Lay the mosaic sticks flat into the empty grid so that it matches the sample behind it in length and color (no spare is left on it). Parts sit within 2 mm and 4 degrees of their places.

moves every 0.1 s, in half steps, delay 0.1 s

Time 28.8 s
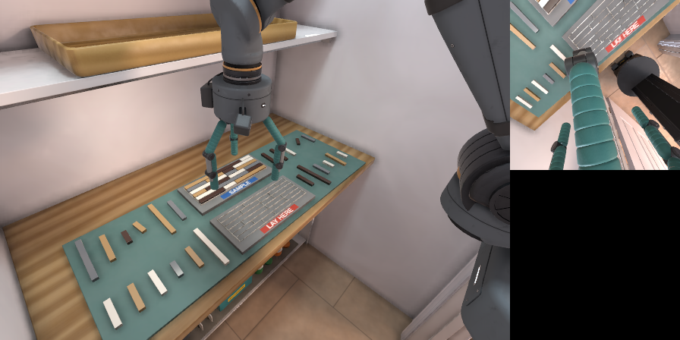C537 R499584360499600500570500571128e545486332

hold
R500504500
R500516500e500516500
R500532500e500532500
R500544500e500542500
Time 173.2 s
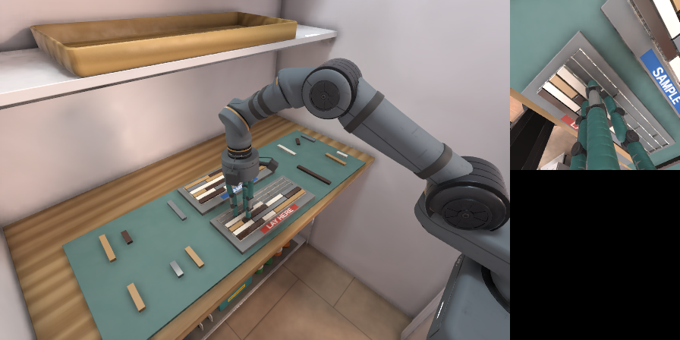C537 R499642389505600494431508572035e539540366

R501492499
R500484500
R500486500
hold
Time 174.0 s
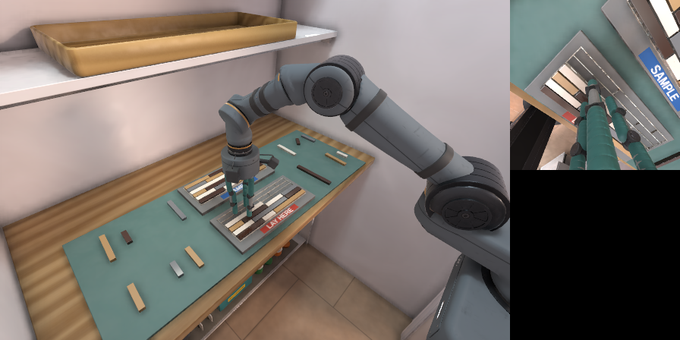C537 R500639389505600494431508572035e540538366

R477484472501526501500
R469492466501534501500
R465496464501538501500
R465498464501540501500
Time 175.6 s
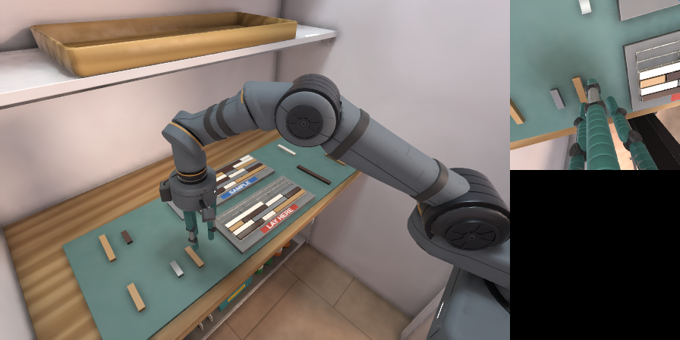C537 R472636358499600498535503593038e525541343

R466504463501538499500
R465504464503536500500
R468504464503536500500
R469506466501536499500
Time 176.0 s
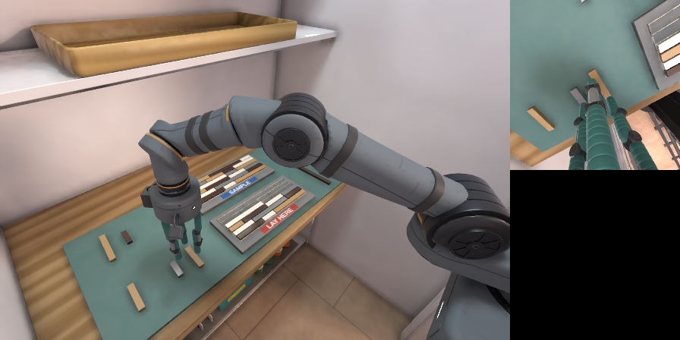C537 R464637350500600499561501579038e519546337

R474510472501528499500
R483514484501520501500
R491510492
R497502497500502500500
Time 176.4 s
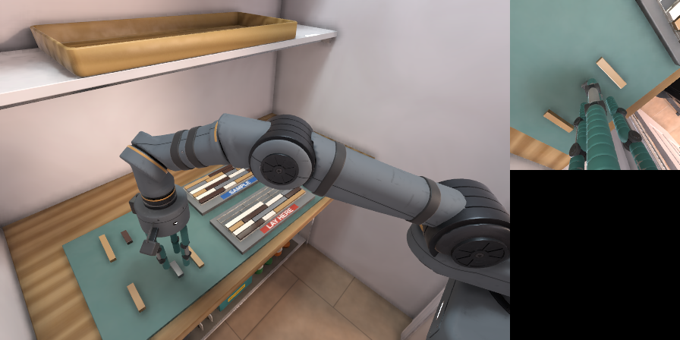C537 R460639345500600500575500566038e515552332

hold
R500500500
hold
hold
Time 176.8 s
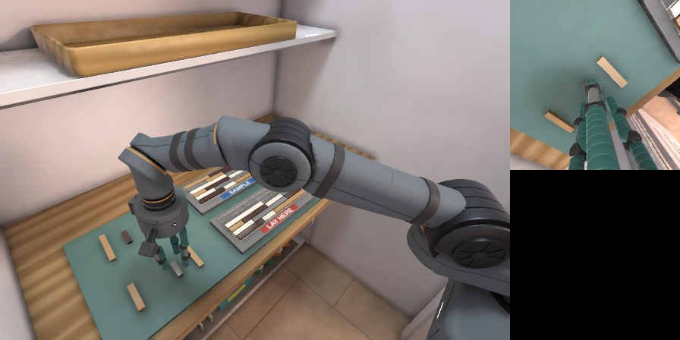C537 R459639344500600500575500566038e515553331

R501520501500496500500
R503538503500494500500
R501534501
R500518500501500501481
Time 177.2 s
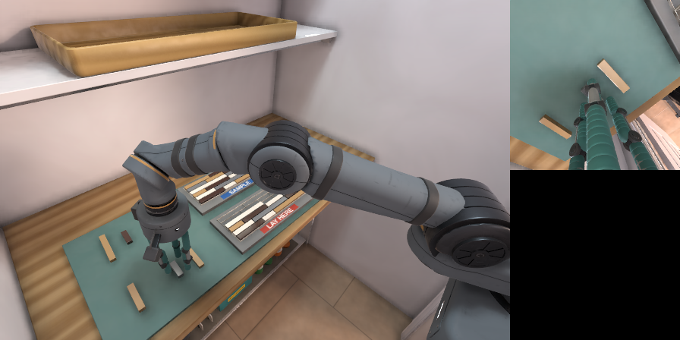C537 R460644345500600500574500568038e515555332

R499506499
hold
R499500499
hold
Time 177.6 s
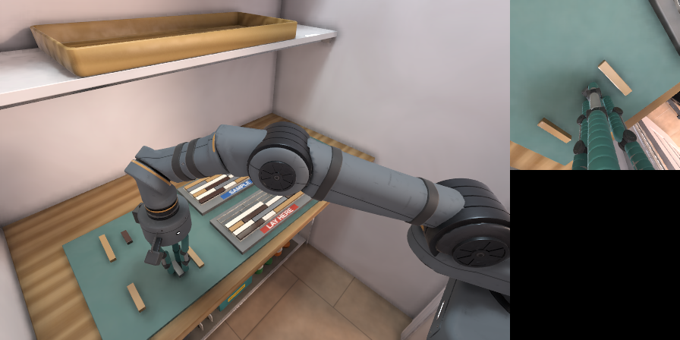C537 R460646345500600500574500568025e515555332

R499500499
R499500499499500501494
hold
hold
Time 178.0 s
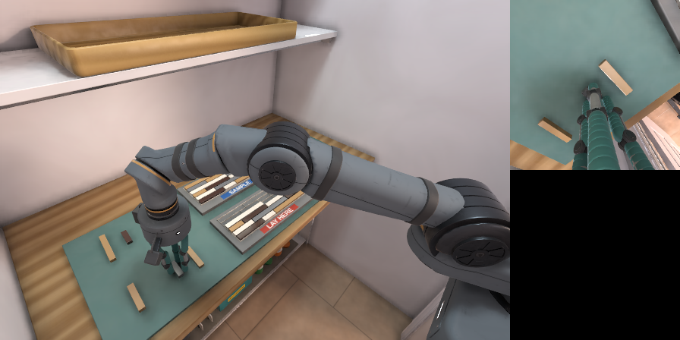C537 R459646345499600500574501568024e515555332

R501490501
R502478504500498500500
R510462512499492499500
R522454523499484499500
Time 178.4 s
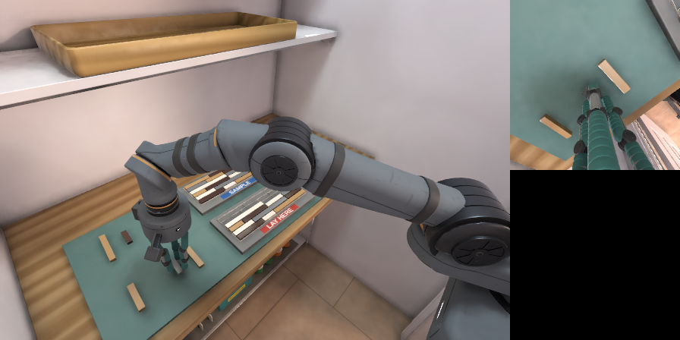C537 R460642345499600500573501569024e515553332

R535462536497474500500
R542476545496466502500
R548488551494462500500e535470550
R548494551496462499500e534480549
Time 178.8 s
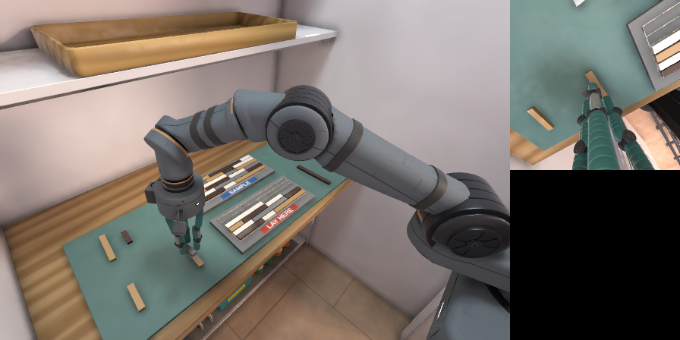C537 R468635354498600498556503583024e521543338

R548496551496462499500
R548498548494462500500
R548500551496464499500
R548500551496464499500
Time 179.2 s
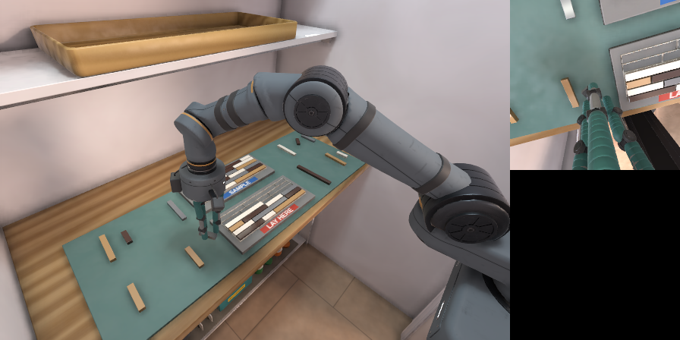C537 R478634365500600494530505595024e528539348

R548500551496462499500
R548500551496462499500
R550500552497462497500
R548500551497462497500
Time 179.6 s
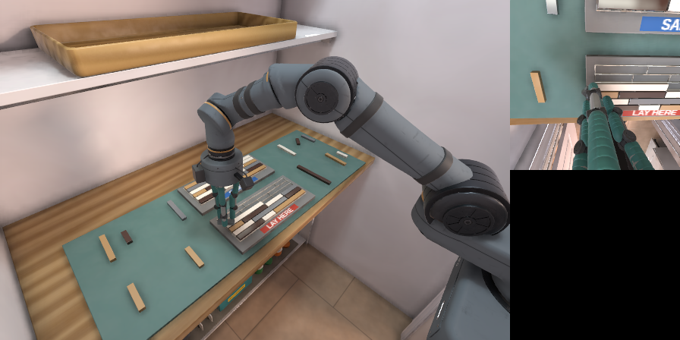C537 R489634376502600492501508600024e534537357

R548500551496462499500
R548502551496464499500
R548502551497464497500
R548502551498462496500
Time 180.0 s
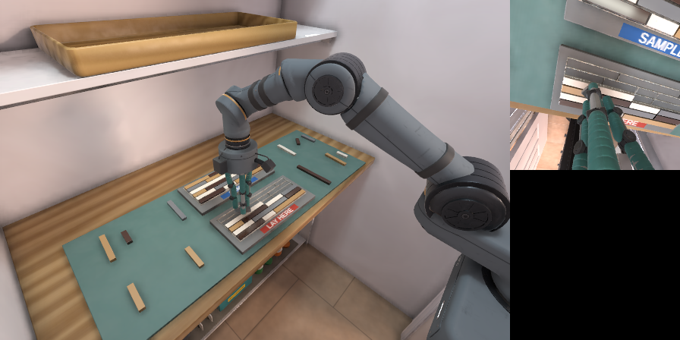C537 R500635388506599490473511596024e540537365

R548502551498462496500
R548504551497462497500
R550506552497464497500
R547510550498464496500
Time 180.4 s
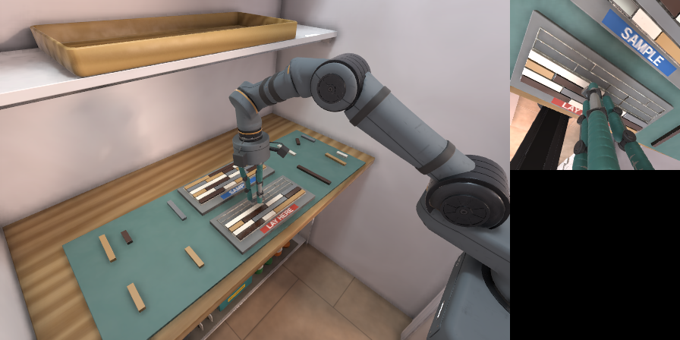C537 R510635399511599491447514584024e544539372

R535514539498472496500
R523516525500482497500
R512510514501490499500
R504504504
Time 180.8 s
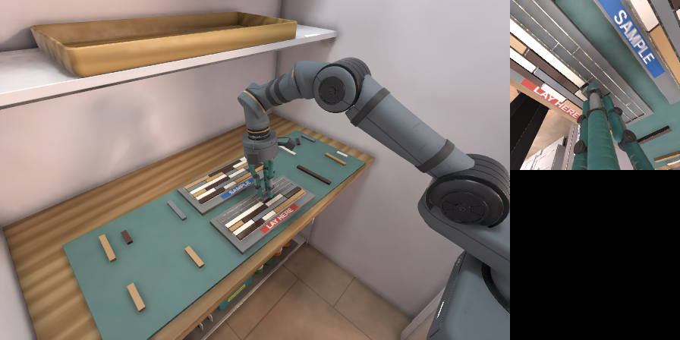C537 R518638407515599493433516572024e547542377

hold
hold
R500504497499500501500
R503512494
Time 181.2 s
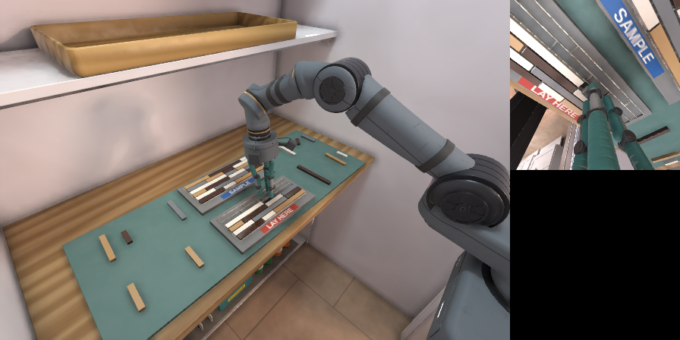C537 R518639407515599493432515572024e547542377

R505514494
R503512494
R497506494
R493504493499500501500
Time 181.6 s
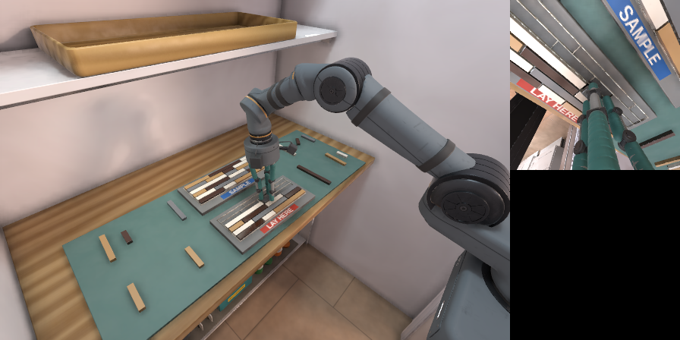C537 R518641406515599493432515572024e547542377

R494502497495500506500
R497502500492500509500
R494502503493500507500
R493500504499500504500
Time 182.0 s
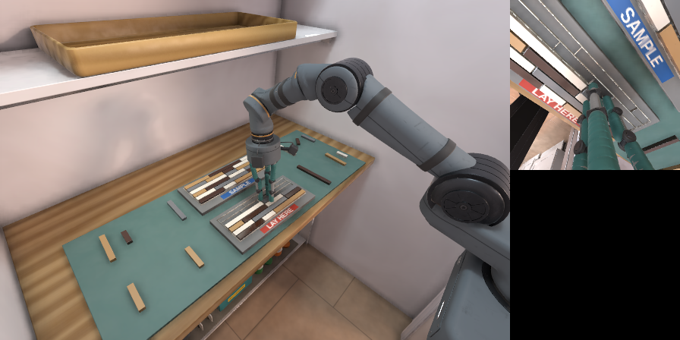C537 R518642406511599489431516571024e548542379

R496502502507500507500
R500502497512500511500
R501500499507500510500
hold
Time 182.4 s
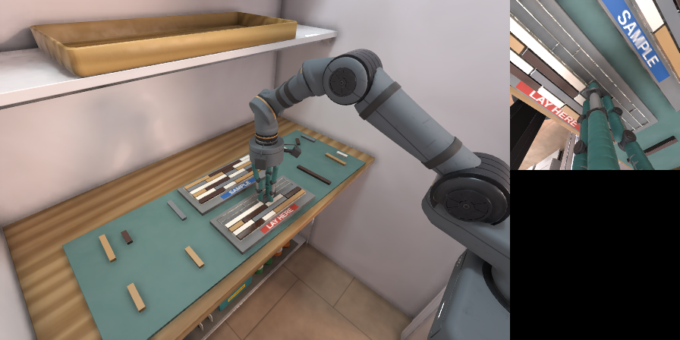C537 R518642406505600494431507572024e551538378

R497502500500500500500
hold
hold
R500500500500500500511
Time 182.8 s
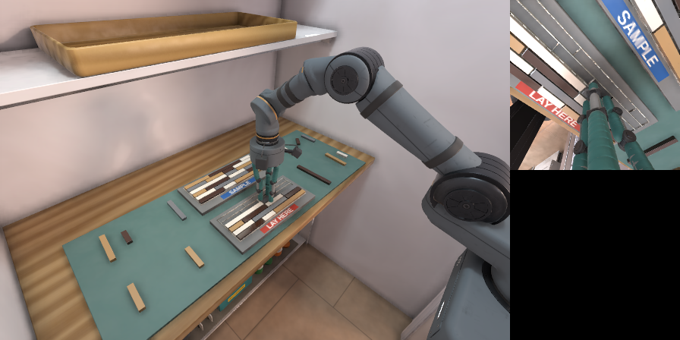C537 R518642406505600494431507572024e551537377

hold
hold
hold
R500500500
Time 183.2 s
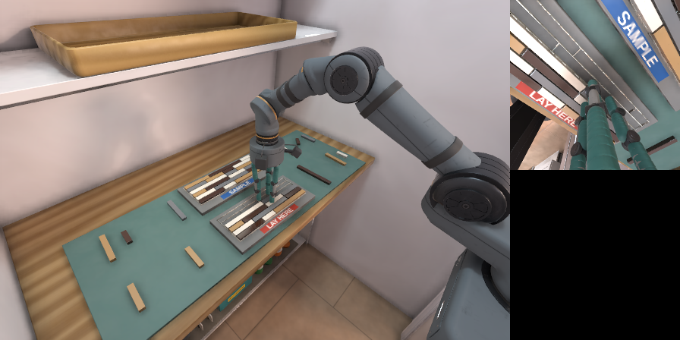C537 R518642406505600494431507572035e551537377

R500492500
R500484500
R500486500
hold
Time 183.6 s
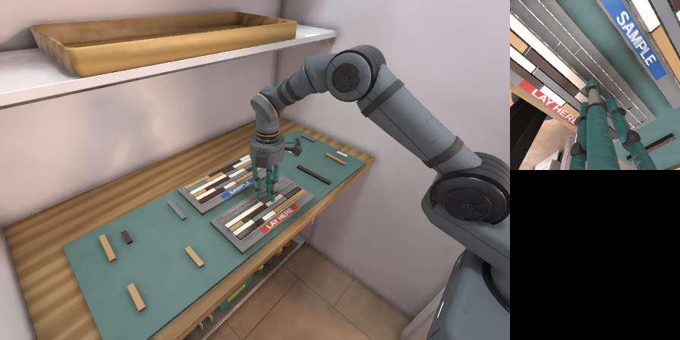C537 R518640406505600494431507572035e552536377

hold
hold
R513492512500508500503
R529484525501518501500
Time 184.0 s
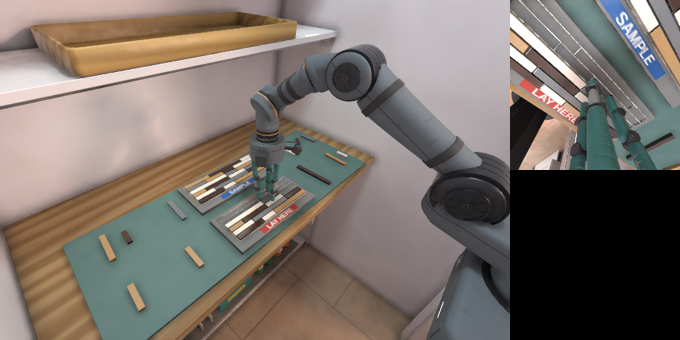C537 R518639406505600494431507572035e552536377

R548486540501528501500
R561492549501534501500
R562496553501538501500
R564498552501538501500
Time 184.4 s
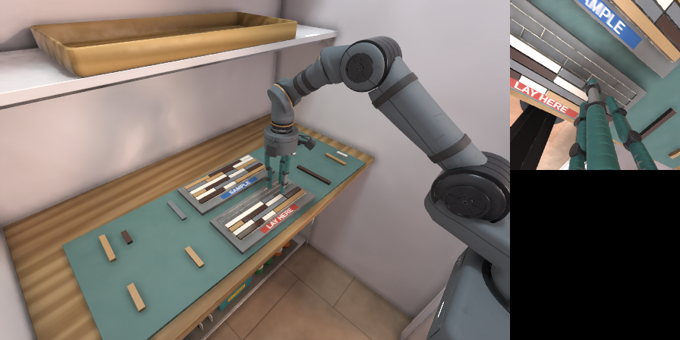C537 R529637415502600495449506586038e559533381

R564498555503538500500
R564500555503540500500
R564500555503538500500
R565500553503538500500
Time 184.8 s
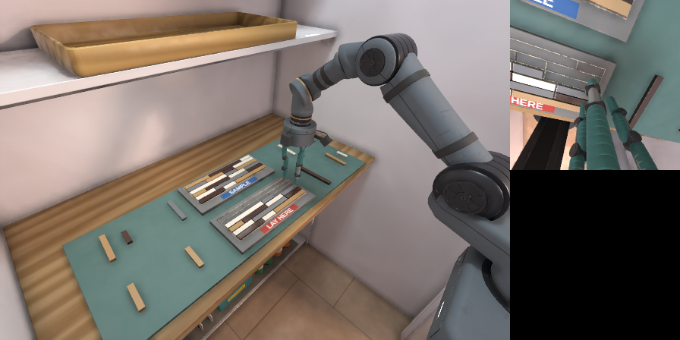C537 R543637427500600496477504597038e569532388

R565500553503538500500
R562500553503538500500
R562500553503538500500
R562502553504538498500
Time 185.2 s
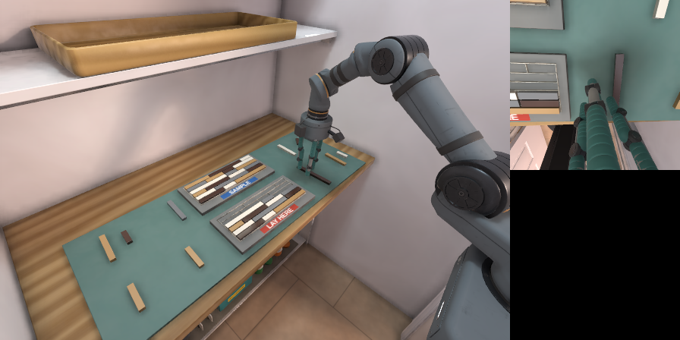C537 R557636439499600498506502600038e579533394

R564502555503538497500
R565502553501538499500
R565502553503538500500
R565502553504538498500
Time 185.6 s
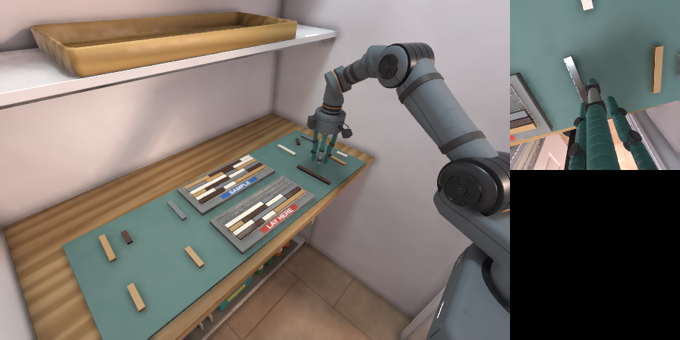C537 R572637451499600499535501594038e587537400

R562502553504538498500
R562504553503538497500
R564504555503538497500
R562506553503536497500
